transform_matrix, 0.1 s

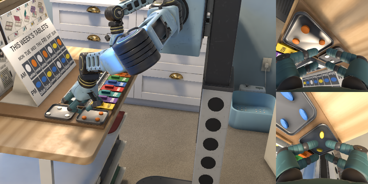R 318 -236 819, -22 15 -96, -56 -83 0, 14, tips 19 -15 109, 19 15 109, -19 15 109, -19 -15 109. L 347 243 822, 28 -27 -92, 69 72 0, 16, tips 19 16 109, 19 -16 109, -19 -16 109, -19 16 109. Base. Camera -84 1421 1492, 17 -88 -43, -98 -21 3
right matrix: 0.795 -0.564 -0.224 0.318 -0.543 -0.826 0.151 -0.236 -0.270 0.001 -0.963 0.819; gripper: 0.014; thumb: 0.019 -0.015 0.109; index: 0.019 0.015 0.109; middle: -0.019 0.015 0.109; ring: -0.019 -0.015 0.109
left matrix: -0.664 0.695 0.277 0.347 0.640 0.719 -0.271 0.243 -0.388 -0.003 -0.922 0.822; gripper: 0.016; thumb: 0.019 0.016 0.109; index: 0.019 -0.016 0.109; middle: -0.019 -0.016 0.109; ring: -0.019 0.016 0.109
base: 0.000 0.000 0.000

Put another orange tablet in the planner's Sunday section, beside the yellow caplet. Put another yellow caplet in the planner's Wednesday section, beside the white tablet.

right matrix: 0.795 -0.564 -0.224 0.318 -0.542 -0.826 0.156 -0.237 -0.273 -0.002 -0.962 0.805; gripper: 0.016; thumb: 0.019 -0.016 0.109; index: 0.019 0.016 0.109; middle: -0.019 0.016 0.109; ring: -0.019 -0.016 0.109
left matrix: -0.661 0.695 0.283 0.347 0.640 0.719 -0.271 0.243 -0.392 0.002 -0.920 0.808; gripper: 0.020; thumb: 0.019 0.018 0.109; index: 0.019 -0.018 0.109; middle: -0.019 -0.018 0.109; ring: -0.019 0.019 0.109
